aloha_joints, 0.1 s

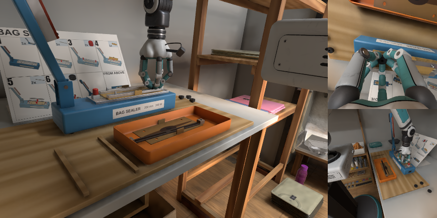R joints -9 37 105 0 38 -40, 580 83 111, 0 0 -100, 65 76 0, 18, tips 0 -17 145, 16 -5 145, 10 13 145, -10 13 145, -17 -6 145. Torso joints 785. Base. Camera 33 494 264, 72 -61 -33, -63 -78 6
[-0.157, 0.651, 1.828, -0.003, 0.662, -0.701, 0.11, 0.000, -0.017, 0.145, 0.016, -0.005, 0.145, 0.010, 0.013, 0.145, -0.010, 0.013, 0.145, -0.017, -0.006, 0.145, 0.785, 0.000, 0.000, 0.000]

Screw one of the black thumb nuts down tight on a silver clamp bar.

[-0.157, 0.647, 1.829, -0.002, 0.667, -0.231, 0.02, 0.000, -0.002, 0.136, -0.005, 0.002, 0.131, -0.005, -0.003, 0.131, 0.002, -0.004, 0.131, 0.006, 0.001, 0.131, 0.785, 0.000, 0.000, 0.000]
